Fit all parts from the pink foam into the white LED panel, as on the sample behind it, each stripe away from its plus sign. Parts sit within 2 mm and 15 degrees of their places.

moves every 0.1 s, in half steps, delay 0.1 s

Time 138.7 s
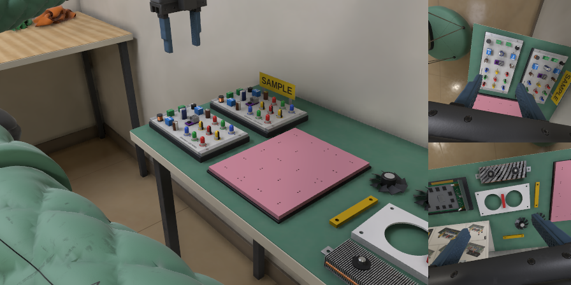C530 R574555357500600500432500573110e522553255 L476566473500600500580500559060e387538558

hold
hold
hold
hold
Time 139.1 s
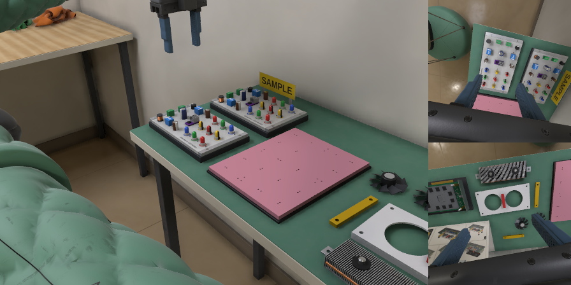C530 R574555357500600500432500573110e522553255 L476567473500600500580500559060e387538558

done
